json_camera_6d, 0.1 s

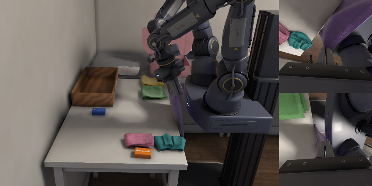R 160 -98 1204, 37 87 32, 93 -35 -13, 3. L 150 -5 1020, 36 84 39, 76 -51 40, 4. Base. Camera 1371, 3 -91 -42
{"right": {"position": [0.160, -0.098, 1.204], "rotation": [0.002, -0.346, 0.938, 0.930, -0.345, -0.129], "gripper": 0.003}, "left": {"position": [0.150, -0.005, 1.020], "rotation": [-0.536, -0.154, 0.830, 0.761, -0.513, 0.397], "gripper": 0.004}, "base": [0.000, 0.000, 0.000]}

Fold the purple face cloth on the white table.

{"right": {"position": [0.131, -0.096, 1.204], "rotation": [0.000, -0.343, 0.939, 0.935, -0.332, -0.121], "gripper": 0.003}, "left": {"position": [0.125, -0.004, 1.020], "rotation": [-0.540, -0.159, 0.827, 0.766, -0.500, 0.404], "gripper": 0.006}, "base": [0.000, 0.000, 0.000]}
